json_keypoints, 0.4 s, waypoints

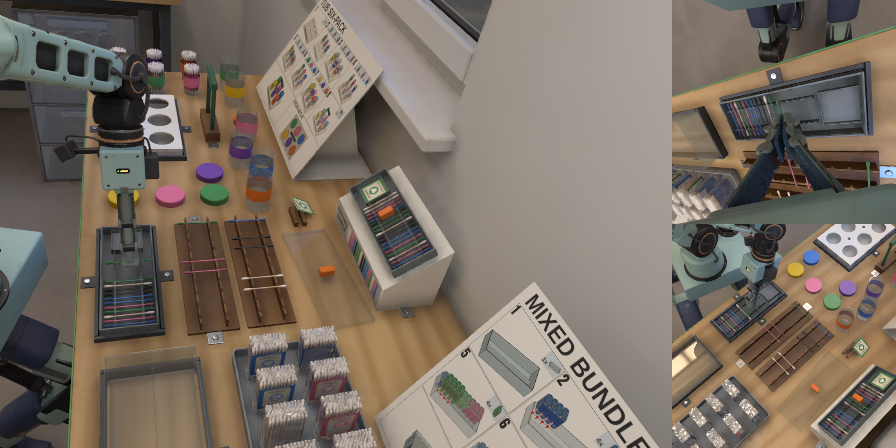R 275 71 45, 10 -32 -94, -26 91 -33, 0. Camera 480 -592 701, 13 77 -63, 98 -2 18
{"arm": {"points": [263.4, 109.5, 158.5, 277.7, 61.8, 48.9, 272.5, 80.3, 42.0]}}

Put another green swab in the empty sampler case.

{"arm": {"points": [261.1, 107.1, 155.5, 274.8, 59.2, 45.8, 269.7, 77.3, 39.1]}}
